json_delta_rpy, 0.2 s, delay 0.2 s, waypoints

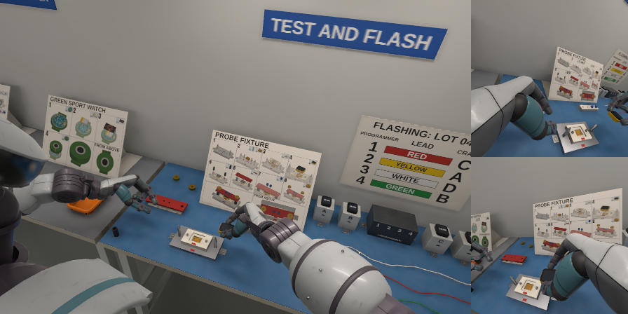R 579 -114 145, -15 66 -73, 98 22 0, 18, tips 21 31 153, 23 84 155, 9 56 79. L 534 171 130, 13 -78 -61, -98 -17 0, 8, tips 21 -38 154, 23 -78 155, 9 -54 93. Camera 50 -398 858, 72 37 -59, 49 -87 4

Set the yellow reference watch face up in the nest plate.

{"right": {"position": {"x": -10.4, "y": 86.0, "z": -56.2}, "rotation": {"roll": 0.2, "pitch": -0.1, "yaw": -1.5}, "grip": 0.02, "thumb": {"thumb_x": 0.8, "thumb_y": 9.1, "thumb_z": -1.8}, "index": {"index_x": 1.2, "index_y": -8.2, "index_z": -2.0}, "middle": {"middle_x": 0.0, "middle_y": -0.1, "middle_z": 0.0}}, "left": {"position": {"x": -0.1, "y": -0.3, "z": -0.4}, "rotation": {"roll": -0.1, "pitch": 0.0, "yaw": 0.0}, "thumb": {"thumb_x": 0.1, "thumb_y": 0.0, "thumb_z": -0.8}, "index": {"index_x": -0.1, "index_y": 0.1, "index_z": 0.0}, "middle": {"middle_x": 0.0, "middle_y": 0.5, "middle_z": -0.6}}}
